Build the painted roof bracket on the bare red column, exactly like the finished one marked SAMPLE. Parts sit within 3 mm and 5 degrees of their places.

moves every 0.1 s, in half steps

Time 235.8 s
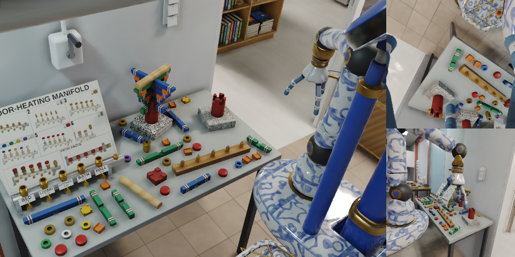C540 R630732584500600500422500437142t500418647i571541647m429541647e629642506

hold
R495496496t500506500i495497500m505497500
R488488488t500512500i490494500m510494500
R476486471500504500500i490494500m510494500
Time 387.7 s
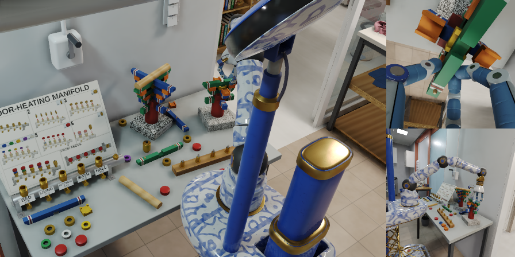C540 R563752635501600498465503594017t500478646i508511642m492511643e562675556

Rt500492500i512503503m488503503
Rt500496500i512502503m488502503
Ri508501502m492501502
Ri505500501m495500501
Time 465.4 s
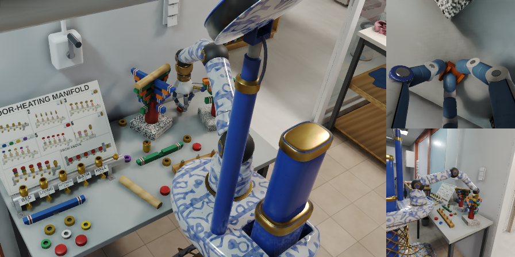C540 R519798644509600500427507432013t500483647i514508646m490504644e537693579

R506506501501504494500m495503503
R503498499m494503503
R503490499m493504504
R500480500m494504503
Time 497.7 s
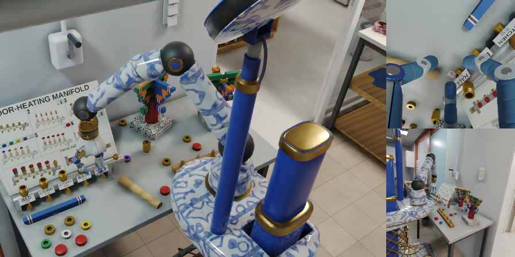C540 R440772511506600498436505577039t500472647i524513647m476514646e505660517

R423574443502510505500
R435576456503512508500
R452566471503512508500
R472544484502510505500
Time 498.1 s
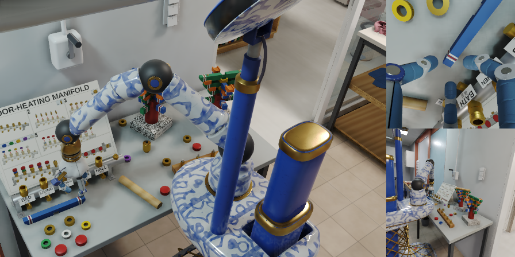C540 R428787503503600499442502582039t500472647i524514647m476514646e491672511

R485528495502508505500
R490522498502506505500
R492520498501504503500
hold
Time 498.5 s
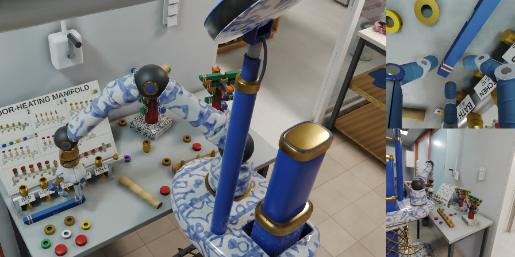C540 R426791502501600500445500584039t500472647i524514647m476514646e488676509

hold
R500500500
hold
R497506501
R492516503499500502500
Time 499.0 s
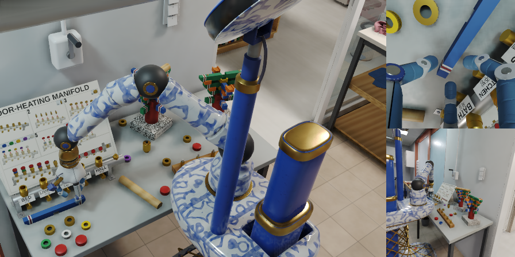C540 R425791502500600500445500584039t500472647i524514647m476514646e488676509

R489526504
R492530503
R497530501500498500500
R500526500
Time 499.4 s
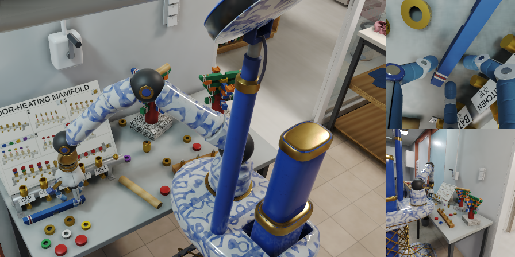C540 R424797502500600500445500583039t500472647i524514647m476514646e485680510

R500518500
hold
hold
hold
Rt500506500i495498500m504498500
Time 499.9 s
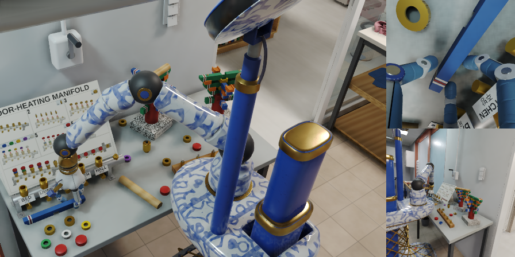C540 R424799502500600500445500583039t500472647i524514647m476514646e484681510

hold
Rt500506500i495498500m504498500
Rt500506500i495497500m504498500
Rt500506500i495497500m504498500
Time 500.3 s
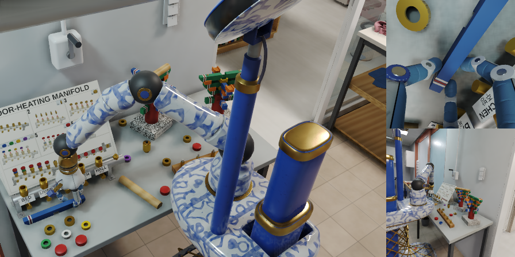C540 R424799502500600500445500583028t500479647i519511647m480512646e484681510

Rt500501499i495497500m504498500
Ri500499499m504497500
Rm504496500
Rm504496499
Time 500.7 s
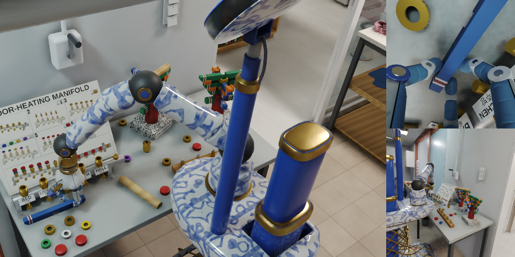C540 R424799502500600500445500583024t500478647i517511647m484510647e484681510

Rt500506498i494496497m505496497
Rt500519491i478487487m520487486
Rt500530482i466480474m532481473
Rt500534478i466478469m534478468
